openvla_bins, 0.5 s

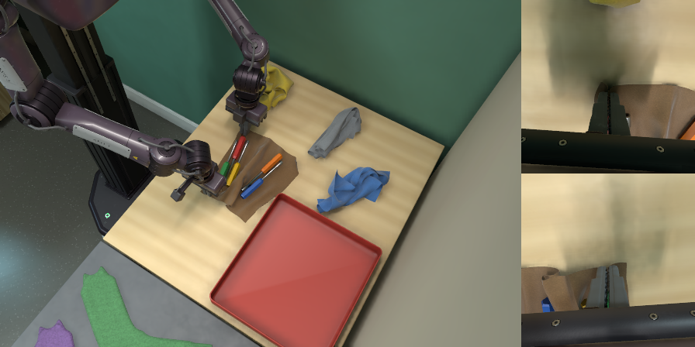R -143 48 1272, 3 41 91, -85 -48 24, 3. L -47 -129 1371, -7 56 83, 84 48 -24, 2. Base. Camera 1957, 2 -48 -88

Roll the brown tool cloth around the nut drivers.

125 125 127 130 128 128 0 127 126 126 128 126 129 0 128 128 128
